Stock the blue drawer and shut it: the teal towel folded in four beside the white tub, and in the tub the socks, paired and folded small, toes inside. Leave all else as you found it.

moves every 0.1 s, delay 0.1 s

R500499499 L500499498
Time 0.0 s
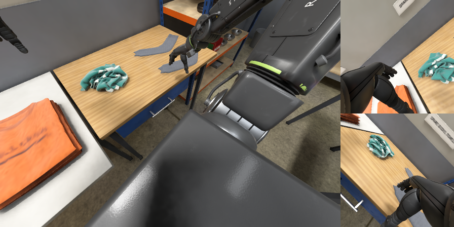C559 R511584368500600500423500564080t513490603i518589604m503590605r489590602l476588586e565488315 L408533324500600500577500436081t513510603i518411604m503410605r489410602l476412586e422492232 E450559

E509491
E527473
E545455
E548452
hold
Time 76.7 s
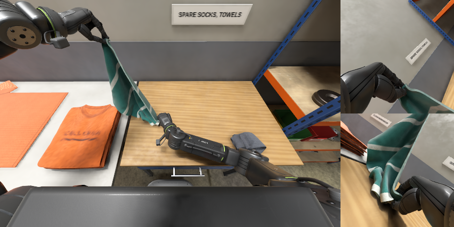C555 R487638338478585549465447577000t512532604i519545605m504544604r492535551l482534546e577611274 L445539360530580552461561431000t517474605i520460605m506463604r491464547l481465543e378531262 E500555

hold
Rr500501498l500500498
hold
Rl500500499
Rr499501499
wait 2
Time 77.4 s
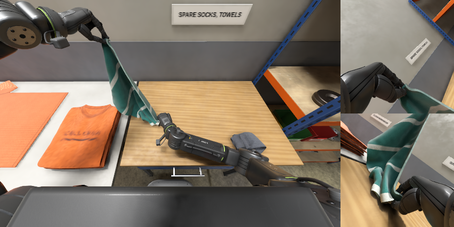C555 R487638338478585549465447577000t512532604i519545605m503543604r491536547l482535543e577611274 L445539360530580552461561431000t517474605i520460605m506463604r491464547l481465543e378531262 E500555

hold
R502493498 L501499497
R504485497 L501501496
R506474496 L501502494
R507465495499500499500 L502504493
R510459495498499499500e512486514 L502505491
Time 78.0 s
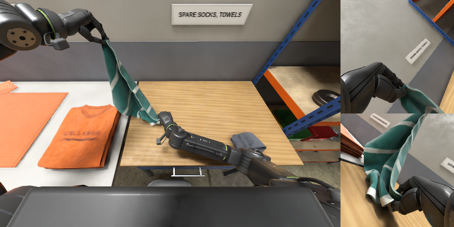C555 R488632337478585548465447577000t512532604i519545605m503543604r491536547l481535543e578611274 L445539359530580553461561431000t517474605i520459605m506463604r491464547l481465543e378531261 E500555

R514458496497499499500e514483517 L501506490
R519458497495499498500 L501506490
R521459498494499497500 L502507490
R520464499494499497500 L501506491
R517472499495499498500 L501505492
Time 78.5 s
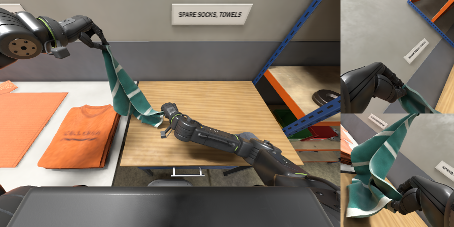C555 R494616336480588544463452580000t512532604i519544605m503543604r491536547l481535543e584604280 L445542356530579553461561431000t517474605i520459605m506463604r491464547l481465543e376533259 E500555

R511483499
R506492499
L502500498
hold
hold
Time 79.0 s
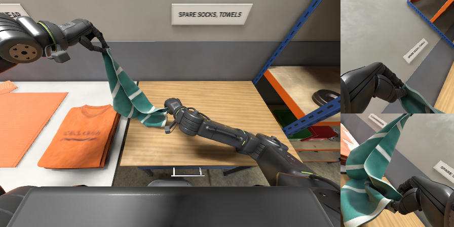C555 R499609336481590539462456581000t512532604i519544605m503543604r491536547l481535543e588600283 L445544354530580553461561431000t517474605i520459605m506463604r491464547l481465543e376535258 E500555

hold
hold
hold
R502500500 L502498498
R503500500
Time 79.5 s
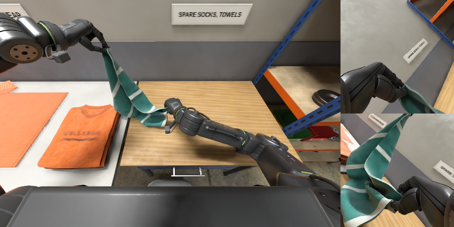C555 R499609336481590539462456581000t512532604i519544605m503543604r491536547l481535543e588600283 L445544354530580552461561431000t517474605i520459605m506463604r491464547l481465543e376535258 E500555

hold
hold
L501499499
hold
hold
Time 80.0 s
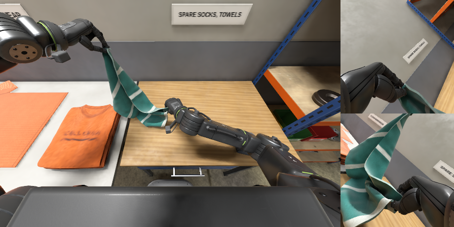C555 R499609336481590539462456581000t512532604i519544605m503543604r491536547l481535543e588600283 L445543354530580552461561431000t517474605i520459605m506463604r491464547l481465543e376535258 E500555

hold
hold
hold
hold
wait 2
R504493499499500499500t502515494i499491497m501495497
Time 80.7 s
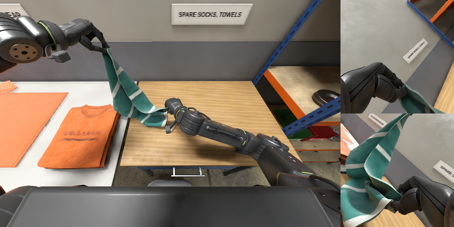C555 R499609336481590539462456581000t512532604i519544605m503543604r491536547l481535543e588600283 L445543354530580552461561431000t517474605i520459605m506463604r491464547l481465543e376535258 E500555

R509487499t502511496i499493497m502496498
R514479499498499499500t501508497i499495498m502497499
R519472499497499498500t501507498m501498499e515479510
R521468499496499498500t500505499i499496499m500499500
R522466498496499498500t500504499i499497499r500499501l501500501
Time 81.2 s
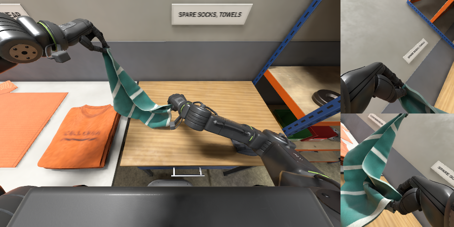C555 R504602336483591537460459582000t513531604i520544605m505544604r491536547l481535543e591596285 L445543354530580552461561431000t517474605i520459605m506463604r491464547l481465543e376535258 E500555

R522466499496499498500m500499500r500499502l501499502e519466513
R522466499496500498500t500504499i499497499r500499503e523456515
R522467499495500498500t500503499l500499502e525449514
R522468499495500498500r500500502l500500502e524448509
R519472499496499498500l500500502e520453505
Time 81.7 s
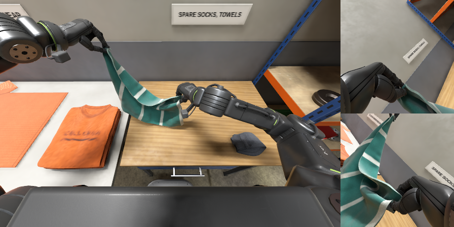C555 R513588336485594531459466584001t513530604i520545606m505544605r491535550l482534545e600580290 L445543354530580552461561431000t517474605i520459605m506463604r491464547l481465543e376535258 E500555

R515478498r500500502e516462501
R509486498498500499500t500503499i499498499
R505493499r500499501
hold
Rl501499501
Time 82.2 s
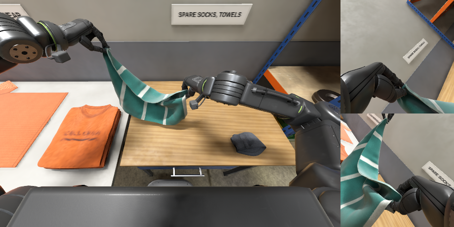C555 R518581335487595528458469585001t513530604i520545605m505544605r491535552l482534547e606566292 L445543354530580552461561431000t517474605i520459605m506463604r491464547l481465543e376535258 E500555

hold
hold
hold
hold
hold
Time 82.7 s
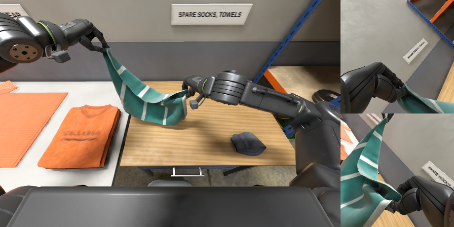C555 R518581335487595527458470586002t513530604i520545605m505544605r491534553l482533548e606566292 L445543354530580552461561431000t517474605i520459605m506463604r491464547l481465543e376535258 E500555

hold
hold
hold
R502510502501500500500t500505499i499497499r500500501e503500497 L507508499499500501500
R504522506t501512497i499494498m500496498r500501500e505505493 L514519500497500502500
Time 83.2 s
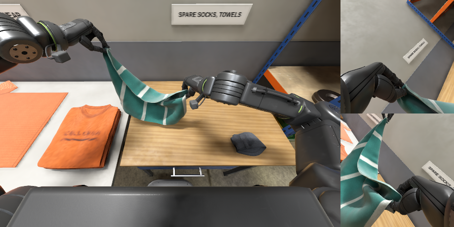C555 R518581335487595527458470585002t513530604i520545605m505544605r491534553l482533548e606566292 L445544354530580552461561431000t517474605i520459605m506463604r491464547l481465543e376535258 E500555

R508539511502501501500t502519493i498490496m499493496r500501498l500501498e507516486 L523534502495500503500
R510551516502502502500t502522490i497488495m499491495l500500498e506523483 L530544504494500504500
R512559519503502502500t502522490m499490495r500500498e505526481 L534550504494499505500
R513561520503502502500r500500498l500501498e504525482 L536553503493499505500
R515559521504502501500i497488495r500500498l501501498 L537553503493499504500
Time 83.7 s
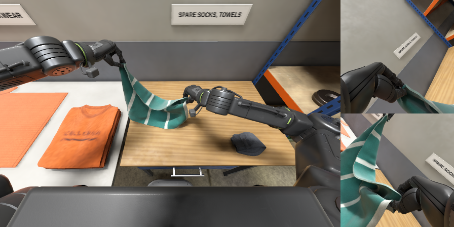C555 R520597341486594530460467586000t513532604i520544605m505543605r491535551l482533546e609572286 L454558355526584547459554427000t516474605i520460605m506463604r491464547l481465543e379534266 E500555

R517557522504503501500r500501498 L537553503493500504500
R518554523504503502500t502522490r500501498l500501498 L537552503493500504500e525509542
R519551524504502502500i497488495 L535550503493500504500
R518546523504502502500r500501498 L532545503494500504500
R516541521 L528539502495500503500
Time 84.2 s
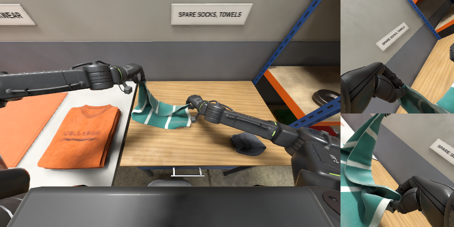C555 R527622352485592535464462585000t513532604i520544605m506543605r492536548l482535543e608582280 L470581357520590537456543421000t516474605i520460605m506463604r491464547l481465543e387537283 E500555

R513533518 L521530501497500502500
R510526515502501500500 L515521501498500501500
R506515509 L508511500
R503507503501500500500
R501501500 L501501499
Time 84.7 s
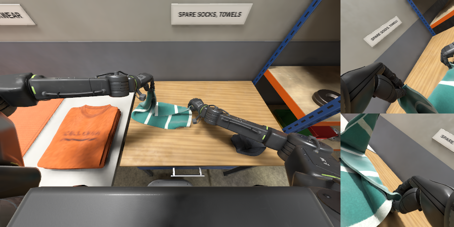C555 R533636359485591538465459584000t514532604i522543605m506543605r492536547l482535543e606588278 L479594358518593533455537419000t516474605i520460605m505463604r491464547l481465543e395542292 E500555

hold
hold
hold
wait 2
R499499499 L498499499
hold
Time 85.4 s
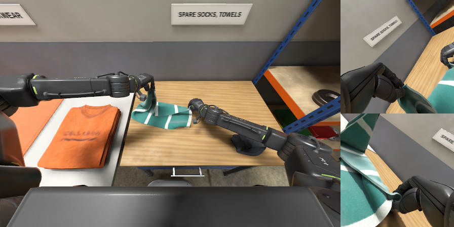C555 R533636360484591538465459584000t514532604i522543605m506543605r492536547l482535543e605588278 L479595358518593533455537419000t516474605i520460605m505463604r491464547l481465543e395543292 E500555

hold
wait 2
Rt501520491i496490496m498492495
Rt500511496i497497498m499498498r500498502l501499502
Rt499499500i499505500m499506500r500499504l500499504
Rt500495500i499508500m500508500r500499505l500499504
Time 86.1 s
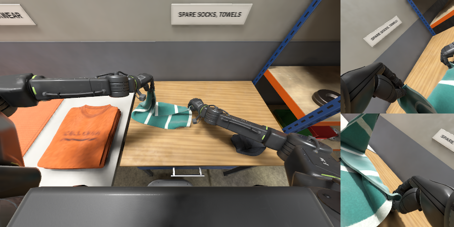C555 R532636360484591538465459584000t513532604i521543606m505543605r492536547l482535543e605588278 L478595358518593533455537419000t516474605i520460605m505463604r491464547l481465543e395543292 E500555

Rt500494501i499508500m500508501r500499504l500499503
Rt500494500i499506499r500500502
Rt500498500i500502500m500501500r500500502l500500501
Rr500500502l500500501
Ri500499500m500499500l500500501
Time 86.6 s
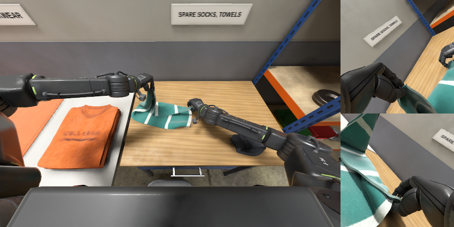C555 R533636360484591538465459584014t513526604i520553605m505552605r492534553l482533548e605588278 L478595358518593533455537419000t516474605i520460605m505463604r491464547l481465543e395543292 E500555

Ri500499500r500500502l500500501
R500499500r500500501l500500501
R501498500
R502497500l501500501
R503497500
R503497500
hold
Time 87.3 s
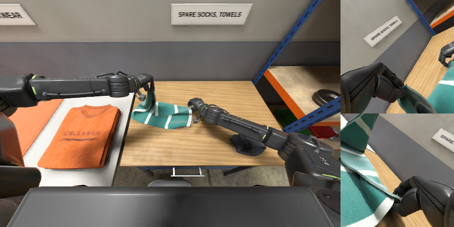C555 R533636360484591538465459584012t513527604i520552605m505552605r492534555l482533550e606588278 L478595358518593533455537419000t516474605i520460605m505463604r491464547l481465543e395543292 E500555

hold
hold
R502498500
R504498501
R506498502
R506498502
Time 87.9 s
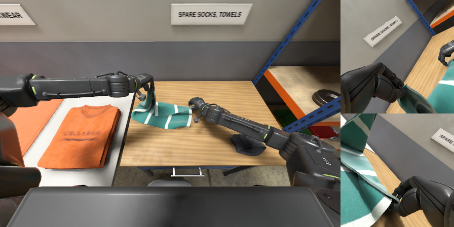C555 R534635361485591538465459584012t513527604i520552605m505552605r492534555l482533550e606587278 L478595358518593533455537419000t516474605i520460605m505463604r491464547l481465543e395543292 E500555

hold
hold
hold
Rt500502500i500497500m500497500
Rt500505500i500495500m500495500
Ri500495500m500495500
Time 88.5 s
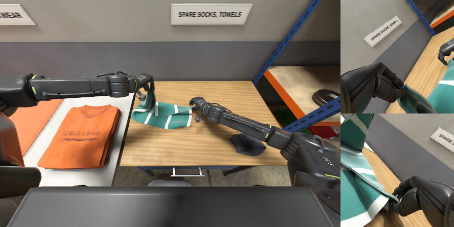C555 R536635361484591538465459584012t513527604i520551605m505551605r492534555l482533550e607586278 L478595358518593533455537419000t516474605i520460605m505463604r491464547l481465543e395543292 E500555

Rt500505500i500494500m500494500
Rt500504500i500494500m500494500
Rt500505500i500494500m500494500
Rt500506499i499493498m500493499
Rt500507499i499494498
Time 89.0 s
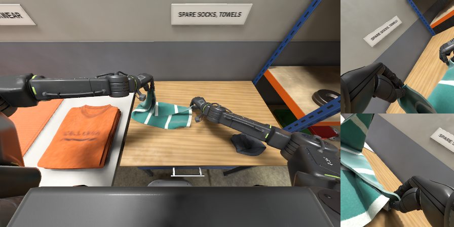C555 R536635361484591538465459584001t513530606i521543606m505544607r492534555l482533550e607586278 L478595358518593533455537419000t516474605i520460605m505463604r491464547l481465543e395543292 E500555

Rt501513496i498494498m499492496
Rt502523491i497491496m498489493r500500497l500500498
Rt503529487i495488494m498485491
hold
Ri494488495m500489494r500500498l501500498
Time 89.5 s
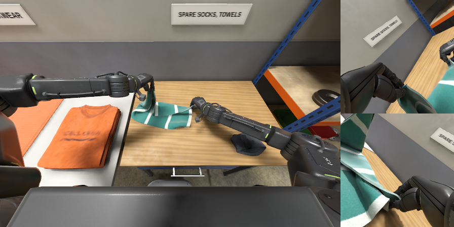C555 R536635361484591538465459584000t513532605i522541605m503540605r492534553l482533548e607586278 L478595358518593533455537419000t516474605i520460605m505463604r491464547l481465543e395543292 E500555

Rr500500498
Rr500500498l500500498
Rr500500498l500500498
Rr500500498
Rr500500498l500500498
Rr500501498l500501498
hold
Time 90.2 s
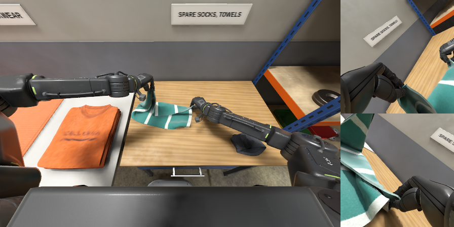C555 R536635361484591538465459584000t514532605i522540605m506540606r492534549l482534544e607586278 L478595358518593533455537419000t516474605i520460605m505463604r491464547l481465543e395543292 E500555

hold
R501491497r499501499l500501499e504492502 L498496497
R503482495500499500500 L495492494
R505469492 L491486491
R506460490500498500500r500501499 L488481488
R506454488500497500500 L486478487e489485485
